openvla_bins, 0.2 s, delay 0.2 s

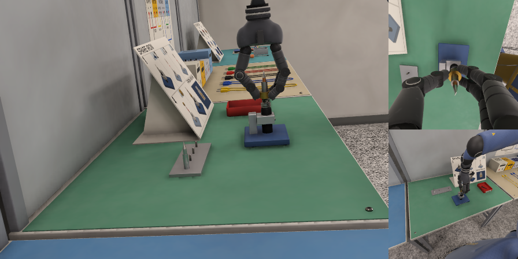R 175 -97 1083, 11 96 26, 99 -8 -14, 16, tips 0 -19 176, 15 18 177, -15 20 178. Base. Camera 337, -11 -96 -26

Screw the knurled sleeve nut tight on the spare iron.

128 128 129 136 200 147 2 128 128 128 128 128 128 128 128 128 128 128 128
